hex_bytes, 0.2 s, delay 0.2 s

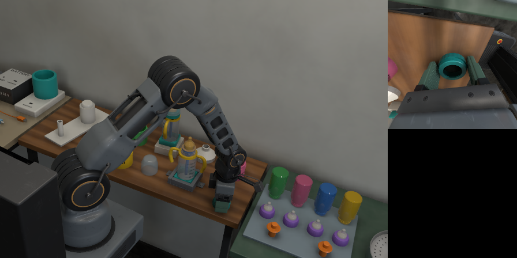R 177 964 996, 0 100 0, -10 0 -99, 60. Base. Camera 980, 5 58 82, 100 -9 0

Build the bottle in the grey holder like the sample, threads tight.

8008007B4800800800850800800800
